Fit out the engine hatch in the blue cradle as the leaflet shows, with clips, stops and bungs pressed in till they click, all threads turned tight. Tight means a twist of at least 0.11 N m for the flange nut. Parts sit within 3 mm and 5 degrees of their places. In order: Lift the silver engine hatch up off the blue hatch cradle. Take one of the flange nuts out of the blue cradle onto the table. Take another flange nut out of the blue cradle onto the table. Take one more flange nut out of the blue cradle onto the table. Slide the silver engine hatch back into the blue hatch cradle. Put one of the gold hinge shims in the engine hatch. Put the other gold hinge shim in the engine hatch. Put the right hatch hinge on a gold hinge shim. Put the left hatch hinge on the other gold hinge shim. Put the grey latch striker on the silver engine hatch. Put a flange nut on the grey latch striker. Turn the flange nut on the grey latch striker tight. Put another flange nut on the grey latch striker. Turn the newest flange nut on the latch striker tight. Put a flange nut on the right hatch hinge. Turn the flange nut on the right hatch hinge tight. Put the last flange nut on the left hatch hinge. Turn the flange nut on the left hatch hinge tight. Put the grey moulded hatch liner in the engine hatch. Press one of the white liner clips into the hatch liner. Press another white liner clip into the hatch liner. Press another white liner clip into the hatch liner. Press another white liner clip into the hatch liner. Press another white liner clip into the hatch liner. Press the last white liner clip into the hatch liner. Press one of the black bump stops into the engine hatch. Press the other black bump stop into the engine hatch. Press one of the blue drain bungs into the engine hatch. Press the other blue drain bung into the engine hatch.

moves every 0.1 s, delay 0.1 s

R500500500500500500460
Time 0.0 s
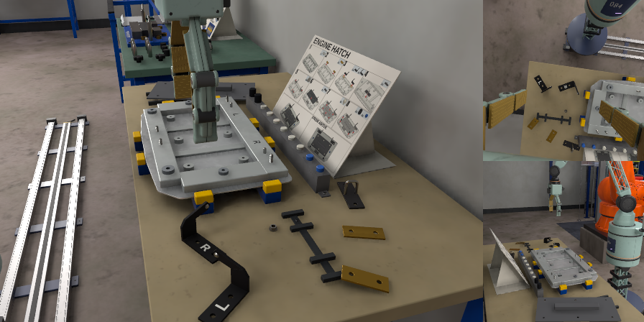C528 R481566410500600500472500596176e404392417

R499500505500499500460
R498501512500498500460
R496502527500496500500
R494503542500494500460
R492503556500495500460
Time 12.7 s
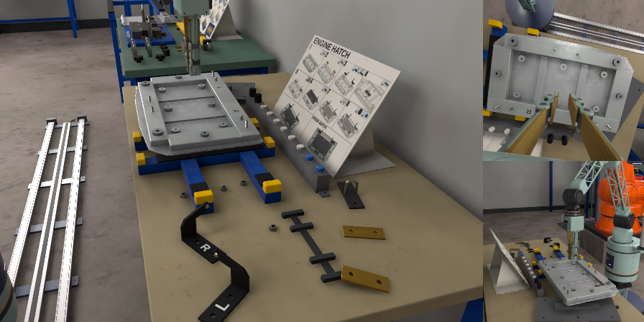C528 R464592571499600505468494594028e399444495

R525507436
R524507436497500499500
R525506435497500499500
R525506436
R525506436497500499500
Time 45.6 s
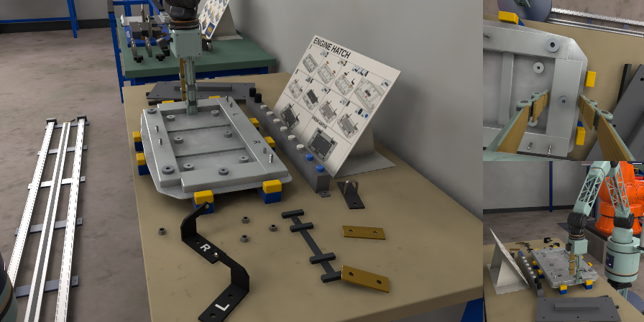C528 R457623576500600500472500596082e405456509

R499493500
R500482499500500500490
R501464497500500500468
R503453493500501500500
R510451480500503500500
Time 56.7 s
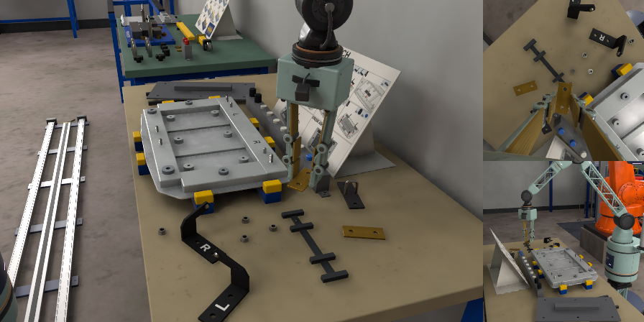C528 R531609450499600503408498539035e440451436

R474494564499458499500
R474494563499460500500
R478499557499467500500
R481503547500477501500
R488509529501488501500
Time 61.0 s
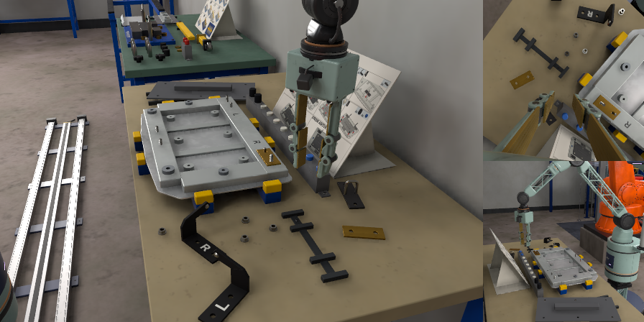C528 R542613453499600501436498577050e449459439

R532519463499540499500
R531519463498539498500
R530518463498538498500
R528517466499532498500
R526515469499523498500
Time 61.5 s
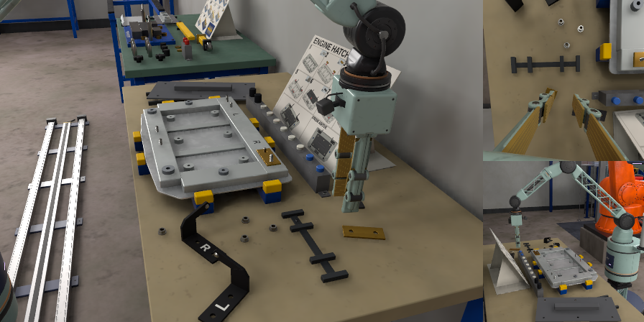C528 R557621436498600501494499600050e459470431

R518511478499513498500
R512507487499506498500
R505503494
hold
hold
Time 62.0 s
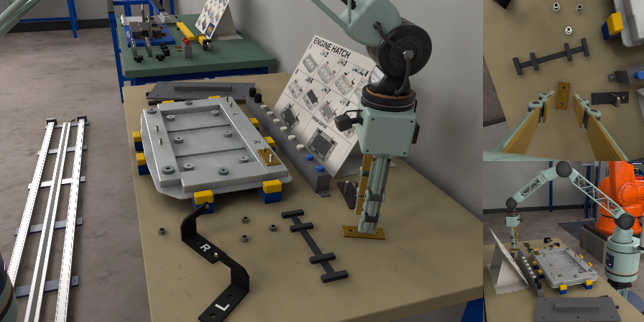C528 R564626428499600501512499599050e465477425

hold
hold
R501505500
R502511500
R502515500500499500500
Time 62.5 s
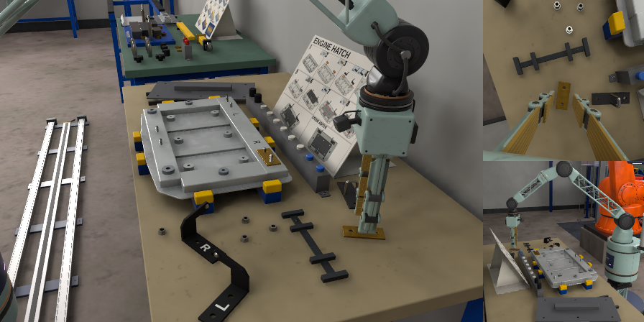C528 R564628428500600500512500599050e466477426

R501514500
R500512499
R500510499
R500505500
hold
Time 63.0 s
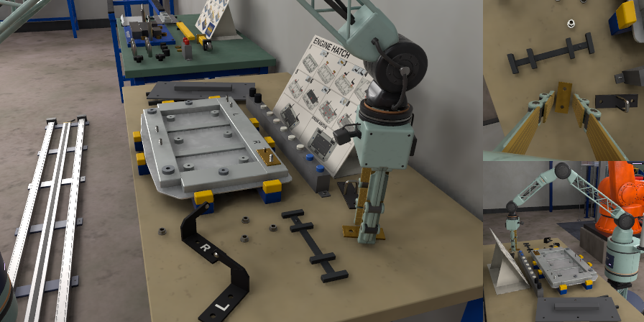C528 R564632427500600500511500599050e468480426

hold
R500503500500500500490
R500503500500500500490
R500503500500500500490
R500503500500500500490
R500503500500500500490
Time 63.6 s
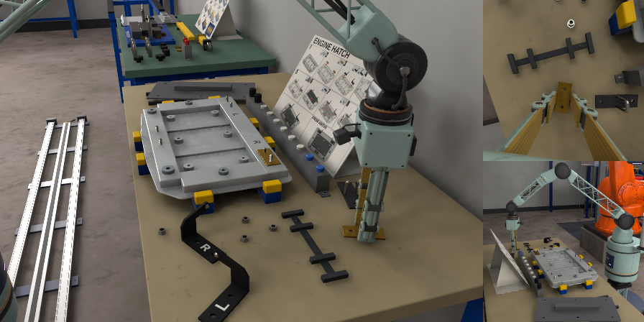C528 R564632427500600500511500599038e468480426

R500503500500500500490
R500503500500500500490
hold
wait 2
R500495500
R500486502
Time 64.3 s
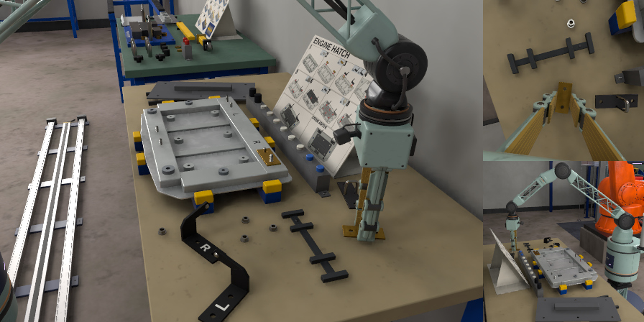C528 R564632427500600500511500599035e468480426

R496471509500498500500
R490462520500494500500
R482463535500489500500
R476470548499484501500
R472481556499480502500
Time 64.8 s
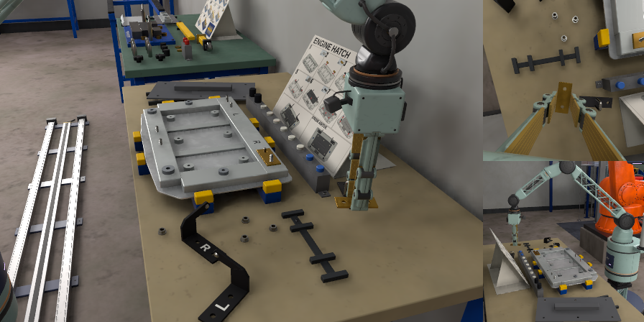C528 R559617438502600500500500600035e460471430

R471488559500478502500
R470494560501477502500
R470494560501476502500
R470495560501476501500
R470495560501476501500
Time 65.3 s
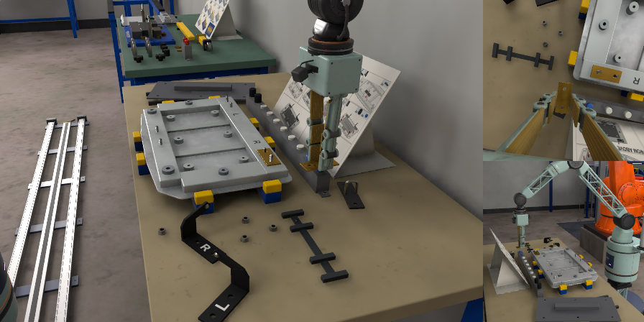C528 R544612468501600499460502592035e449461446

R470495561501475501500
R470495561501475502500
R470495560501475502500
R470495560501476502500
R470496560502476501500
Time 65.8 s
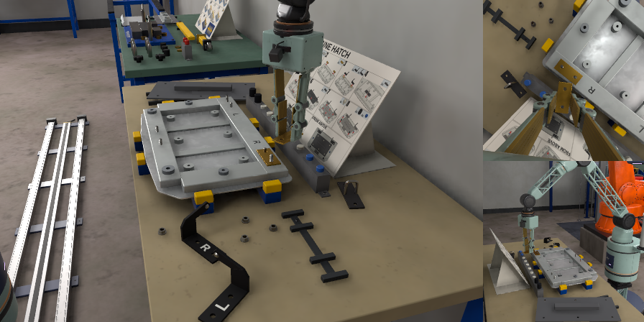C528 R529610499501600498425502566035e439456463

R470495560502475501500
R470495560501475501500
R470495560501476501500
R470495560501476501500
R470495560501476501500
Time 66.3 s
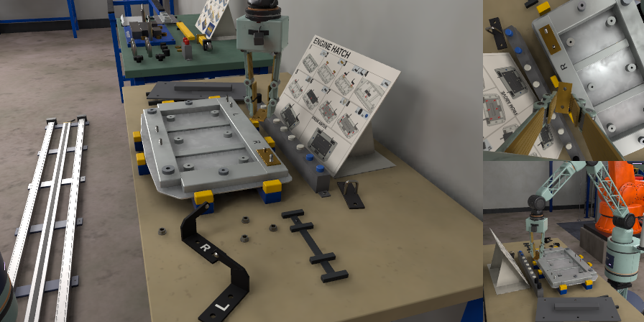C528 R513607530501600499404501527035e430455479

R470495560501475501500
R471496560502476501500
R471496560502478501500
R471498558502480501500
R475505550501485501500
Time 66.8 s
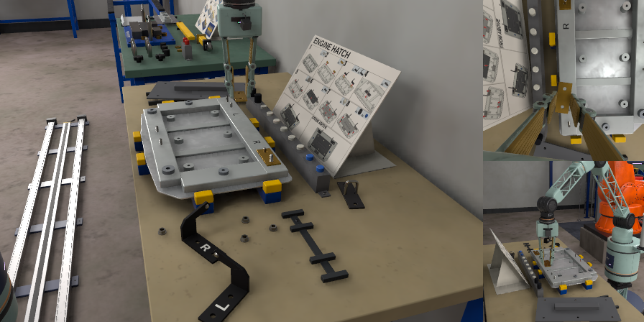C528 R496604564501600499402500482035e420458498

R481513539501490501500
R489517523502495501500
R495514510
R499508502
hold
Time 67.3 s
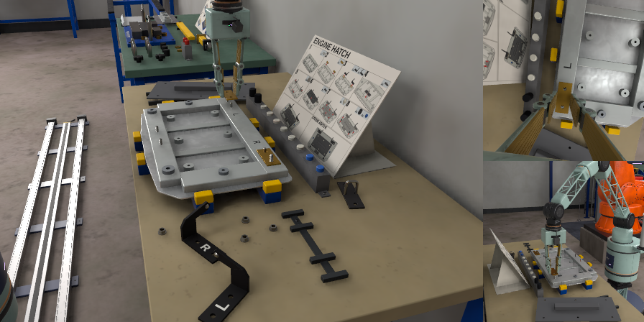C528 R490610575500600499404500472035e419463506

R501500499500500500500
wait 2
R500500500500500500500
hold
R499501500
R499502500
R500504500
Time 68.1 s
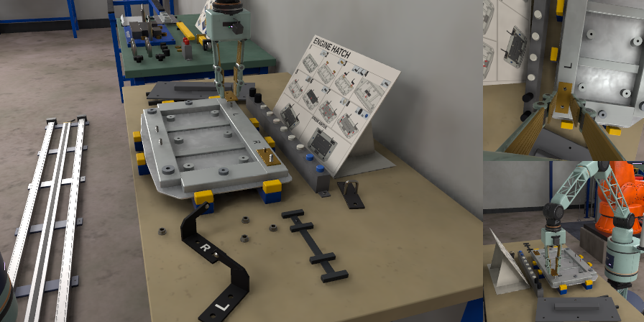C528 R490611575500600500404500472035e419463505

R500506500
R500509500
R500512500
R500511500
R500509500
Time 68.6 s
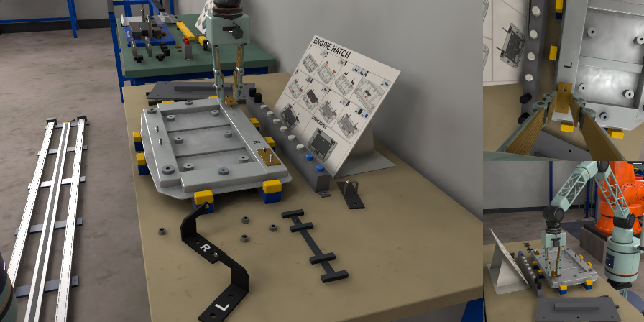C528 R490615575500600500404500472035e420464506

R500505500
R500503500
hold
hold
R500501500500500500515
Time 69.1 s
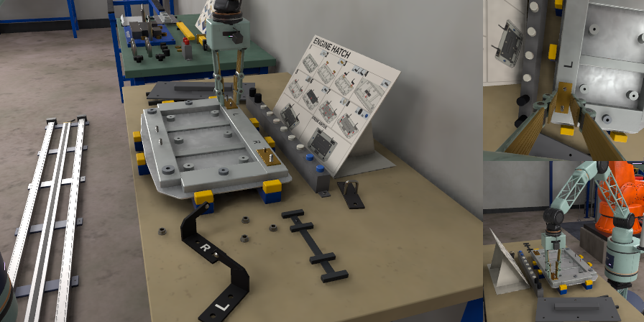C528 R490618575500600500404500472035e421465507

hold
hold
hold
hold
hold
R500493500
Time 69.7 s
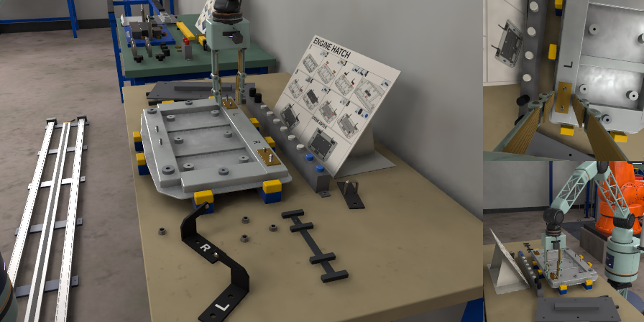C528 R490618575500600500404500472050e421465507

R500485498
R499475486500499500500
R498474471
R497479453500497500500
R496489441500494501500
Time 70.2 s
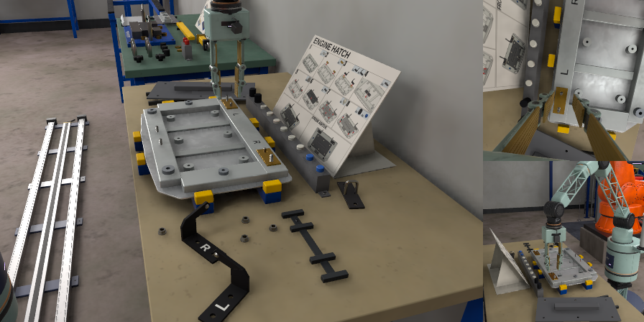C528 R489608567501600500404501471050e418459502

R496497434500491501500
R496500432499490501500
R495501432498490501500
R495502432498490501500
R496502432498491501500
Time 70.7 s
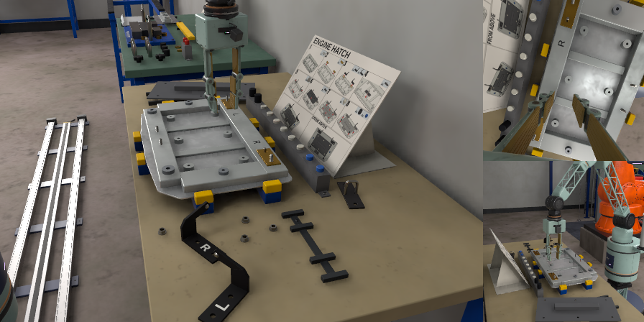C528 R487607530500600502411501454050e414444478

R496502432498491500500
R496502432498491500500
R495502432497491501500
R496502432497492501500
R495502433497493501500
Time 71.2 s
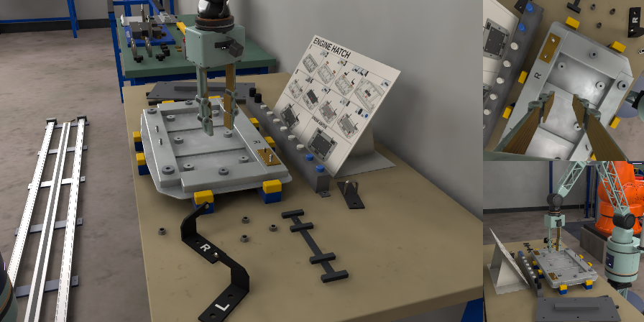C528 R485608495500600502420502441050e412437459

R495502432498493500500
R496502432498494500500
R496502432497494500500
R496502432497494501500
R496502432497494501500
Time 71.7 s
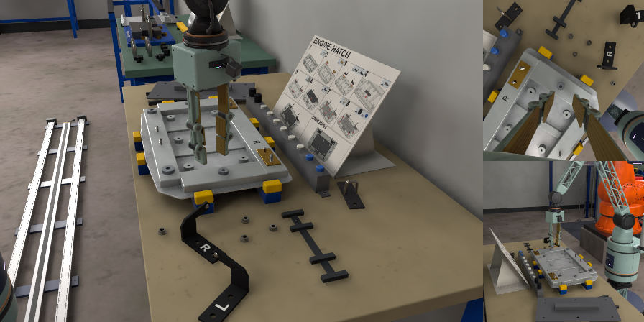C528 R483609464501600503426502432050e411433444

R496503431497495501500
R496502432497497500500
R496502434
R496502442497502500500
R497503451497504500500
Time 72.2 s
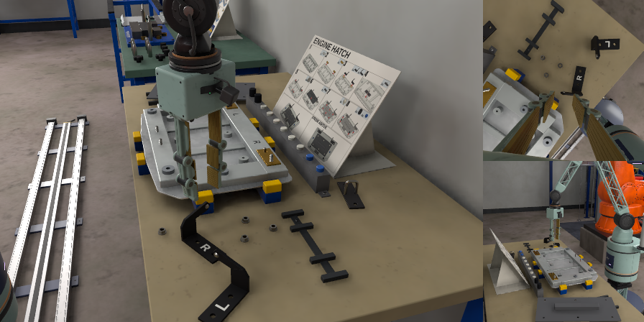C528 R480610427500600503430503429050e410431424

R498507468
R499509482497502501500
R500507494
R501503498497501500500
hold
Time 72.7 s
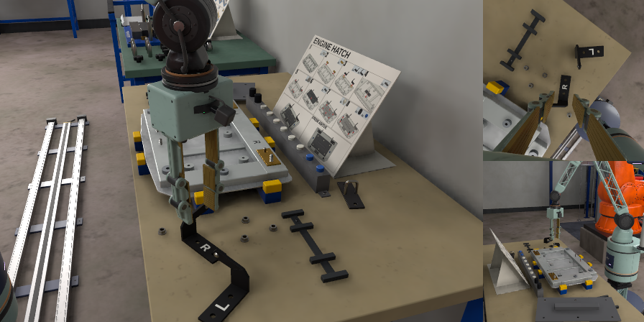C528 R480613418500600502428501431050e412432419

hold
hold
R500507500
R500516500
R500529500500499500500
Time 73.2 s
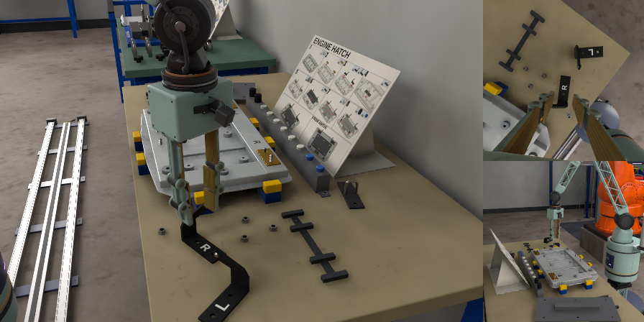C528 R480614418500600500427500431050e412432420

R500537500
R500536499500499500500
R499529499
R499518500
R500511500
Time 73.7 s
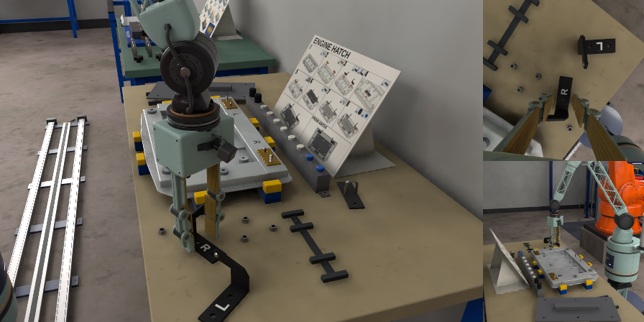C528 R480632417499600500428500430050e427441419

R500505500
hold
hold
R500502500500500500490
R500502500500500500490
R500502500500500500490
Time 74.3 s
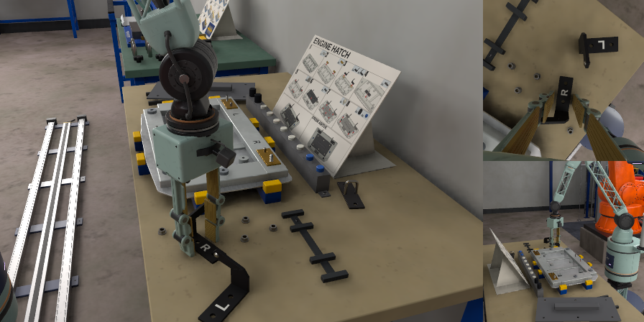C528 R480632417500600500428500430050e428442420

R501502500500500500481
hold
hold
hold
hold
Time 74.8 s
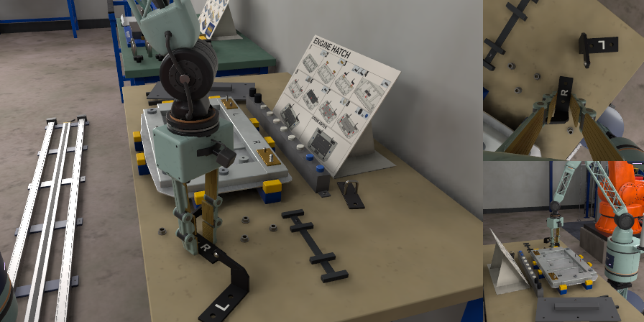C528 R480632417500600500428500430035e428442420

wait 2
R500494500
R501485501
R504472509500501500500
R510464519500503500500
R517464533500506501500
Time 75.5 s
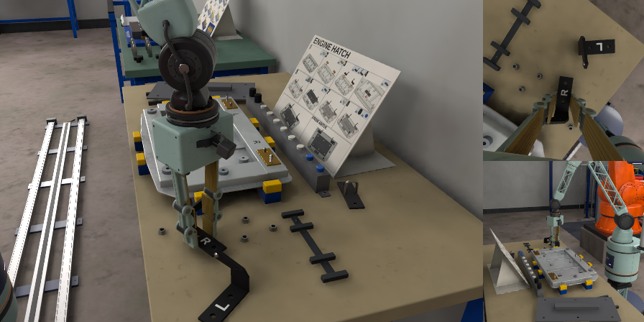C528 R480627419501600500428500431035e423439420

R523470544500509501500
R528479553501511501500
R530484557501511500500
R530487558502511499500
R530488558502512499500
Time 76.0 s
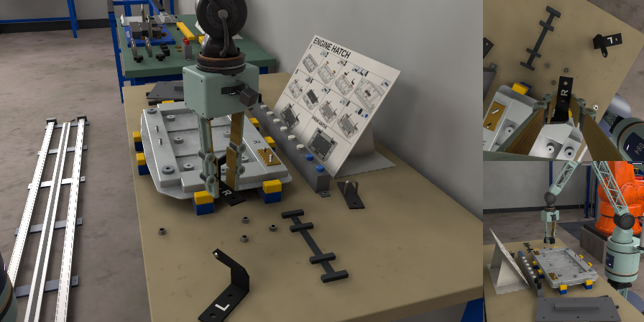C528 R492613441499600498418498443035e419436434

R530488559503512499500
R530489559503512499500
R530489558502513499500
R529491556502513499500
R525500548502509499500
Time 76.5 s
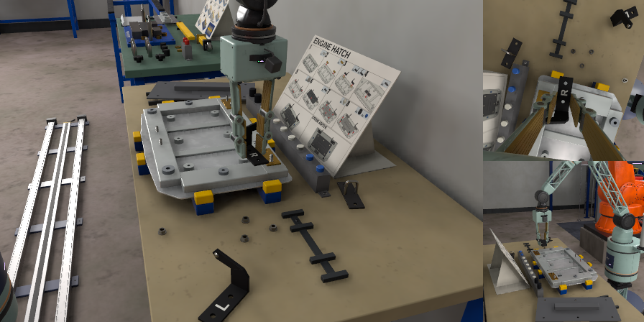C528 R509606474499600498406498465035e426443452

R520508537502505498500
R513514522
R506514510
R501508502
hold
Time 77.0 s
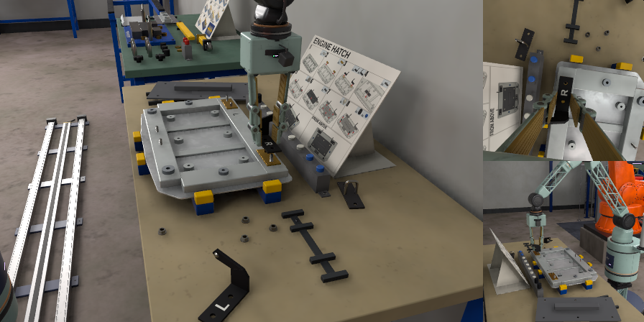C528 R516610488499600498404499471035e432449458

R500500499501500500500
hold
R500500500
hold
hold
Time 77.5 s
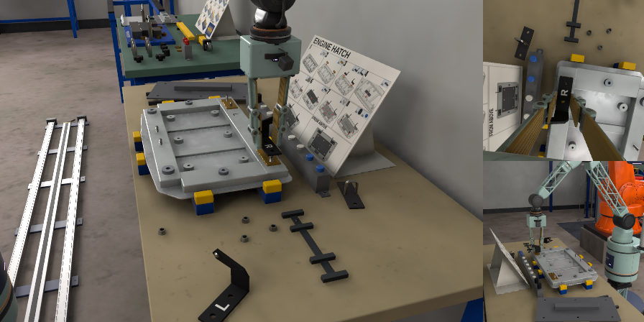C528 R516611487500600500404500471035e432449458

R500500500
R499501500500501500500
R499503500
R500505500
R500508500
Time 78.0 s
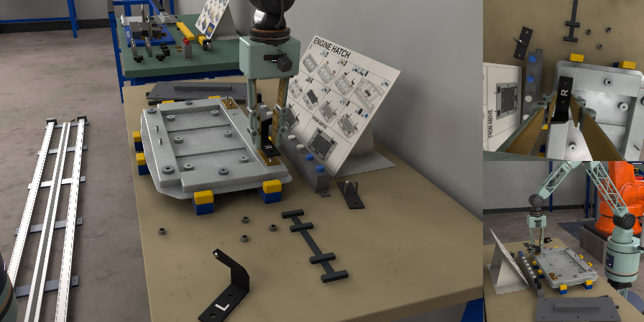C528 R516612487500600500404500472035e432449458

R500510500
R500509500
R500506500
R500503500
hold
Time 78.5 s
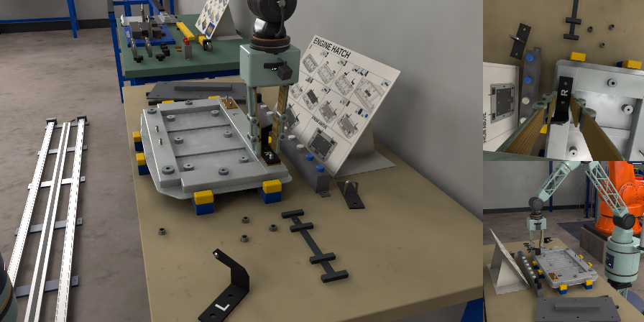C528 R516616487500600500404500472035e435451458

R500500500
hold
hold
R499500500500500500514
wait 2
R500500500
hold
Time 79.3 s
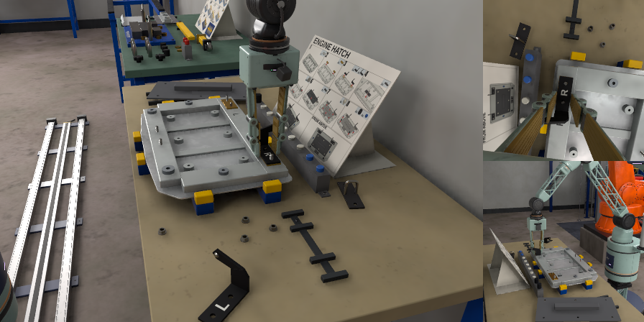C528 R516617487500600500404500472045e435451459

hold
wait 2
R500493500
R500485498
R498476489500502500500
R495475476500505500500
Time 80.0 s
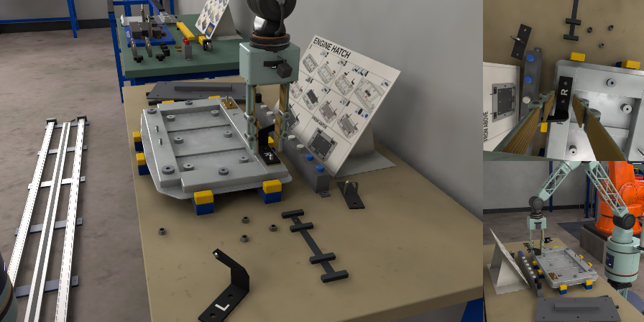C528 R516614487500600500404500472050e433450458

R491480458500508500500
R489488445500511500500
R489496438500513501500
R488500437500515501500
R488502436499515501500
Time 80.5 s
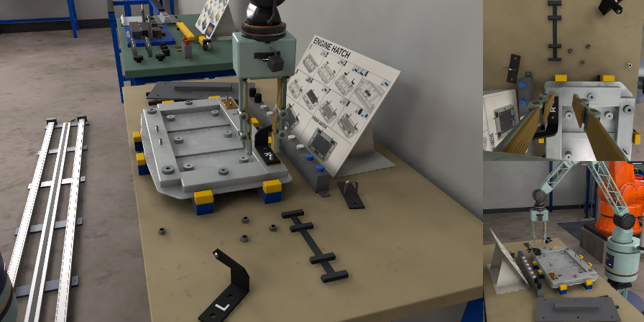C528 R511605462501600501401501490050e425441441

R486502436499515501500
R487502436498515501500
R487501435498516501500
R488502436498516501500
R488502436498516501500
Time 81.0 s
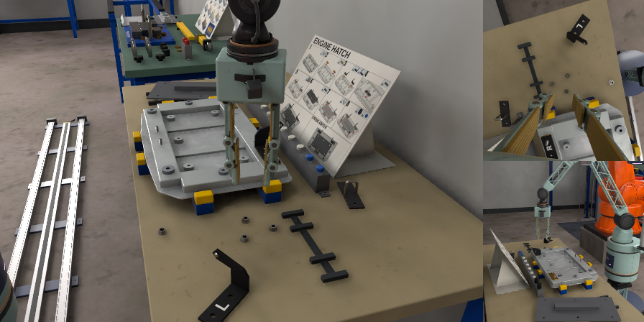C528 R505606433500600502401500515050e422437427

R487502437497516501500
R487502436497516501500
R488502436498516500500
R488503438498515500500
R489506447497513501500
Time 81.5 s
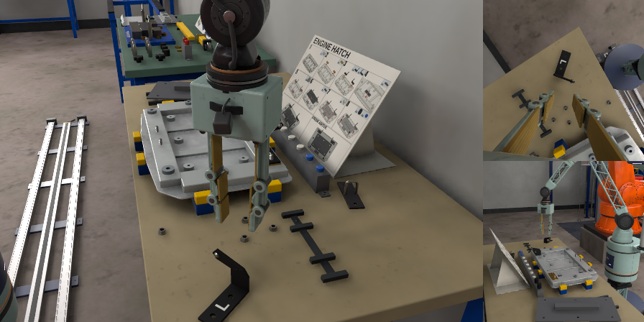C528 R498607400501600502409500542050e418436410

R492511458497510501500
R496513474
R498512487498502501500
R500508497
R500504499498500500500
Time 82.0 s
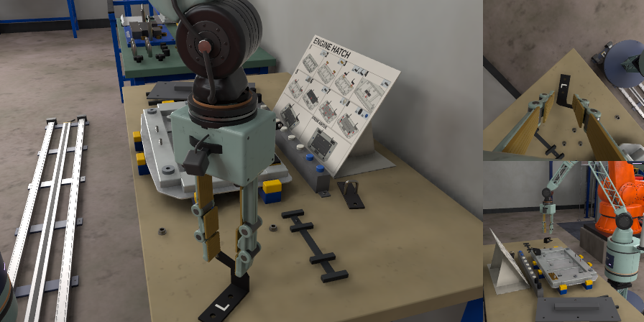C528 R495612381500600502417499555050e420439400

hold
hold
R501500500
hold
hold
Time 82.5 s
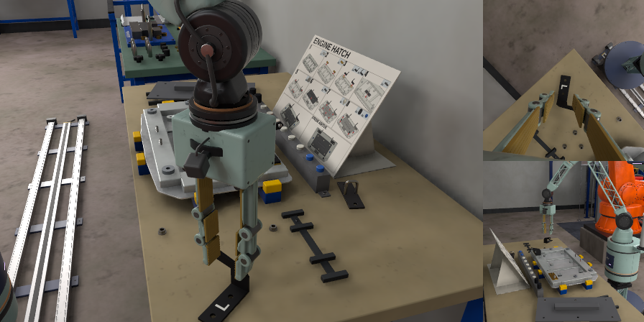C528 R495613381500600500417500555050e420438401

hold
R500507500
R500516500
R500529500500501500500
R500537500
R500537500500501500500
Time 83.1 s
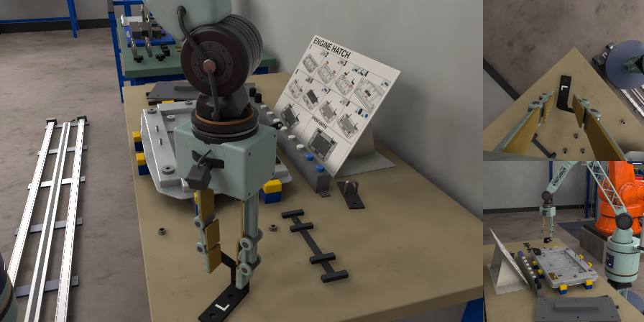C528 R495619381500600500417500556050e425441400

R500529500
R500518500
R500512500
hold
R499502501500500499475
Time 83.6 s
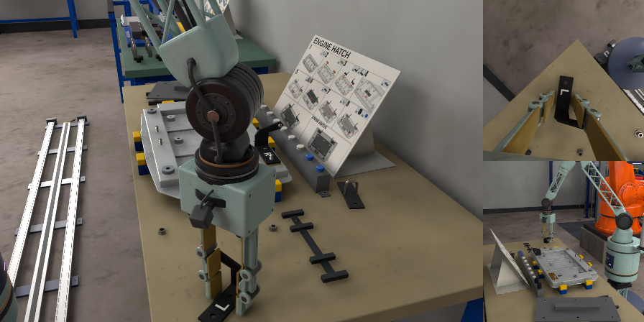C528 R495632381500600500417499556050e434448397

hold
hold
hold
hold
hold
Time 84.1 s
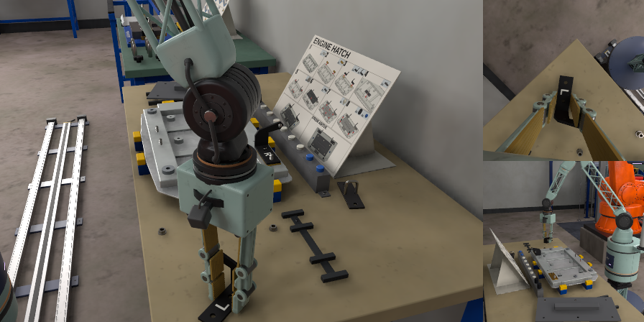C528 R495632381500600500417500556035e434448397

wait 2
R500494500
R500485501
R499471511500501500500
R500464524500503501500
R499466541499506501500
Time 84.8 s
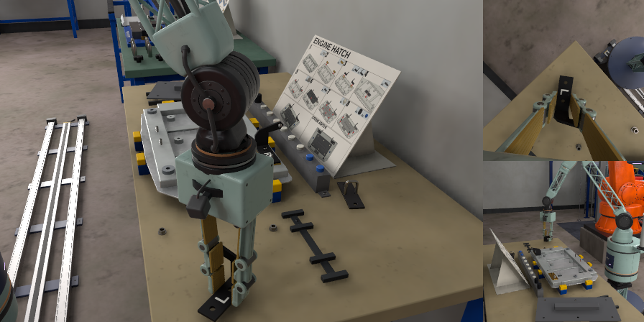C528 R495627383501600500418500557035e429445399

R500475554500510501500
R499484563501515501500
R499490565502520501500
R499493567502523500500
R499494566502524500500
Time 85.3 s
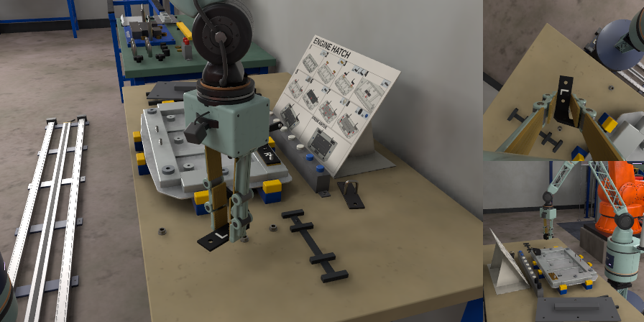C528 R494615413500600498436502576035e421437421

R499494566503524500500
R500494565503524500500
R500494566503524500500
R499493567503524500500
R499494566503524500500
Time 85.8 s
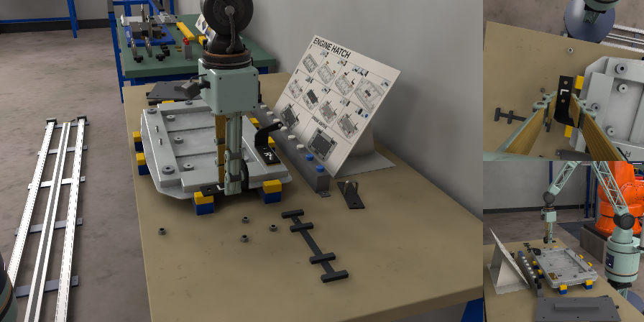C528 R494612444500600498470502595035e419436435

R500494566503524500500
R500494566503524500500
R499493566503525500500
R499494566502526500500
R499495566502526500500
